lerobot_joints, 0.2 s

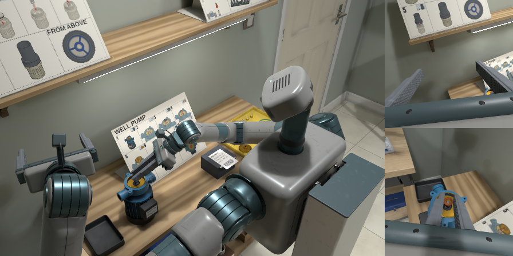R joints 56 8 -64 120 -141 77 31, 532 202 1020, 38 69 -61, 88 -48 0, 22. L joints 14 75 61 129 -82 89 20, 411 480 1396, 92 -26 -28, -28 -96 -3, 128. Torso joints 723. Base. Camera -288 668 1939, 58 -54 -61, -68 -73 -1
{"right_j1.pos": 56.4, "right_j2.pos": 8.4, "right_j3.pos": -63.7, "right_j4.pos": 119.6, "right_j5.pos": -141.0, "right_j6.pos": 77.1, "right_j7.pos": 30.6, "right_grip.pos": 17, "left_j1.pos": 13.9, "left_j2.pos": 74.9, "left_j3.pos": 61.0, "left_j4.pos": 129.1, "left_j5.pos": -81.8, "left_j6.pos": 88.9, "left_j7.pos": 19.7, "left_grip.pos": 100, "t1.pos": 722.7, "forward.pos": 0.0, "left.pos": 0.0, "turn_left.pos": 0.0}

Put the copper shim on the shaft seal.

{"right_j1.pos": 55.8, "right_j2.pos": 8.4, "right_j3.pos": -64.0, "right_j4.pos": 119.4, "right_j5.pos": -141.6, "right_j6.pos": 76.6, "right_j7.pos": 30.4, "right_grip.pos": 15, "left_j1.pos": 13.9, "left_j2.pos": 74.9, "left_j3.pos": 61.0, "left_j4.pos": 129.1, "left_j5.pos": -81.8, "left_j6.pos": 88.9, "left_j7.pos": 19.7, "left_grip.pos": 100, "t1.pos": 722.6, "forward.pos": 0.0, "left.pos": -0.1, "turn_left.pos": 0.0}
